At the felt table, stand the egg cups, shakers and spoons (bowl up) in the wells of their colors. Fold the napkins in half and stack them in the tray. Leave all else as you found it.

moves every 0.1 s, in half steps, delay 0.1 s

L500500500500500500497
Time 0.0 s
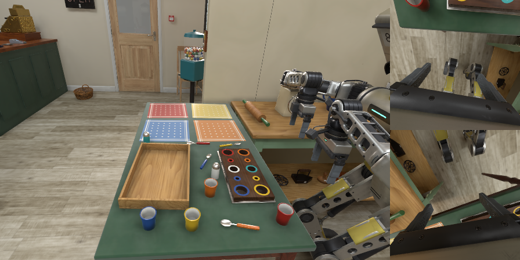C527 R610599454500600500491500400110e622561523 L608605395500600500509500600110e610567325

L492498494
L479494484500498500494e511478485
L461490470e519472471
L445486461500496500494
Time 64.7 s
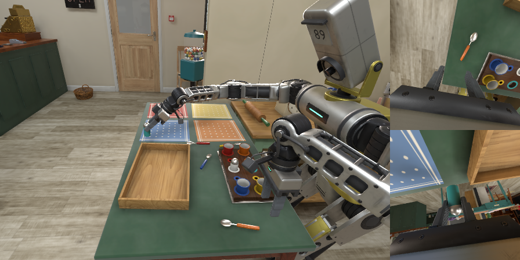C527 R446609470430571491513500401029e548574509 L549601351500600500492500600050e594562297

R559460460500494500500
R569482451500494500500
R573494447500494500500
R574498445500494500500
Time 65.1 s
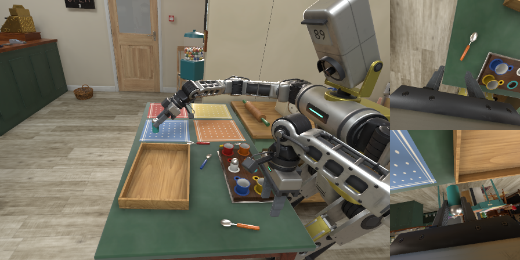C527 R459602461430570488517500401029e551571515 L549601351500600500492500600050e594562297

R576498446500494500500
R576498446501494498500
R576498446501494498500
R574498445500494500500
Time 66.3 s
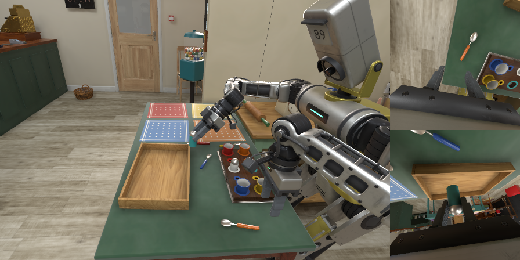C527 R499600432432571480528501404029e550571513 L549601351500600500492500600050e594562297

R500500500
hold
B499500500
B491500500
B476500500
R502498501499500502500 B461500500
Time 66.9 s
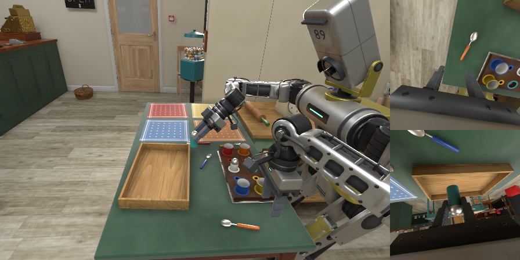C527 R500600432432571481528501404029e551571513 L550601351500600500492500600050e595562297

R504496500 B451500500
B448500500
B451500500
B462500500
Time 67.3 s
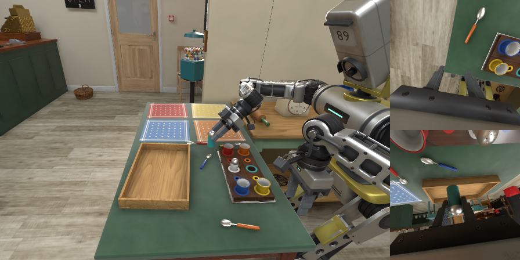C527 R520600434432570480528501404029e570571515 L569601353500600500492500600050e614562298

B478500500
hold
L497502501501500498500
hold
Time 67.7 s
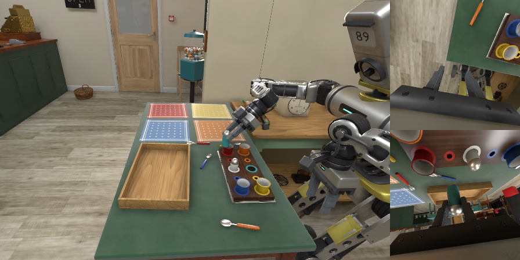C527 R531600435432570480528501404029e581571516 L581601354500600500492500600050e626562299

hold
hold
hold
R513500495
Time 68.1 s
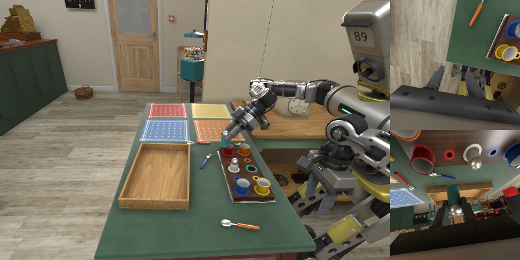C527 R530600434432570480528501404029e581571516 L580601354500600500492500600050e625562299

R528502486500498500500
R544502478
R555504474500496500500
R560504472501496498500
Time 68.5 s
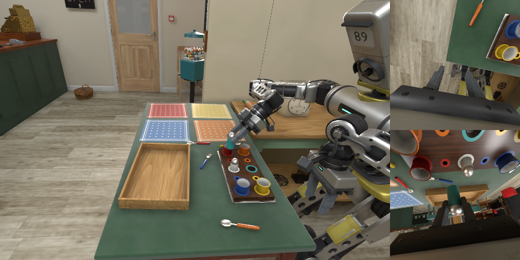C527 R537600431432570479529501404029e580571514 L580601354500600500492500600050e625562299

R561504470501496498500
R561506470500496500500
R560512472498496499500
R552528477
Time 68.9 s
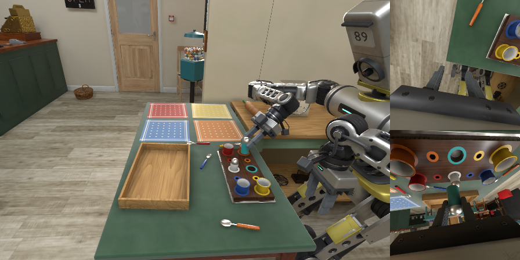C527 R551601425433570477532500405029e577572509 L580601354500600500492500600050e625562299

R538542482501498498500
R522548490
R508548497
R503538499
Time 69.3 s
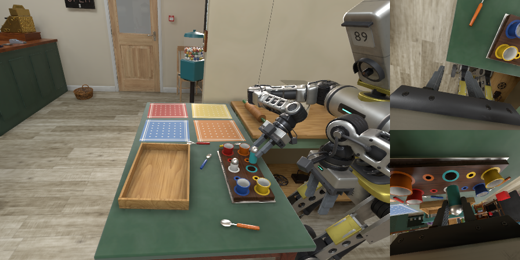C527 R558610422434571476534500406029e576577504 L580601354500600500492500600050e625562299

R502528501
R502514501
hold
hold
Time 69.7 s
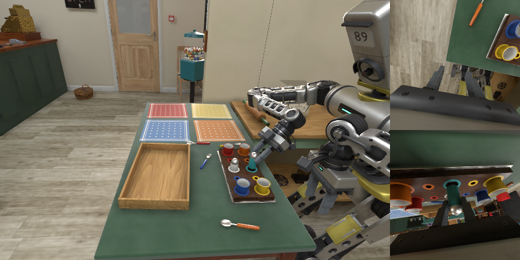C527 R558615422434571476534500406029e577580505 L580601354500600500492500600050e625562299

R498500499
R498502499
R500506500
R500508500
R500510500
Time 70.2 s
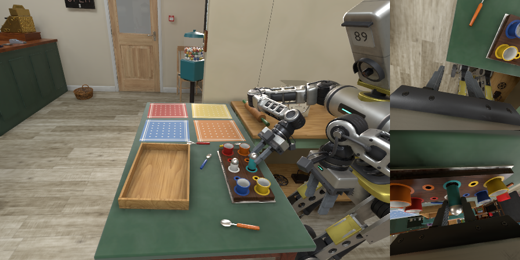C527 R558616422434571476534500406029e577581505 L580601354500600500492500600050e625562299

R500512500
R500512500
R500512500
R501512498
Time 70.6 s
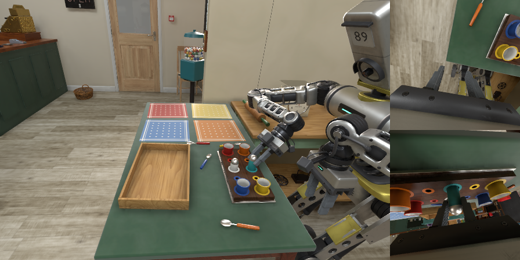C527 R558619422434571476534500406029e578582505 L580601354500600500492500600050e625562299

R500510500
R500510500
R500510500
R500510500
